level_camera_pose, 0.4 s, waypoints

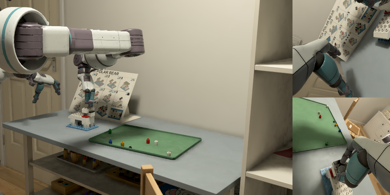R -286 448 1928, -2 100 8, 23 8 -97, 1, tips 24 42 133, 27 71 135, 8 56 79. L -540 425 2050, -11 88 47, -75 24 -62, 119, tips 22 14 152, 30 -130 154, 6 -130 154. Camera 567, 1 20 98, 100 -3 0
R429612732498600508523508403001t500500500i500500500m500500500 L365606762489588547425524438119t500500500i500500500m500500500

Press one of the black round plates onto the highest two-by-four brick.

R429613731497599512523513404000t501506497i501494497
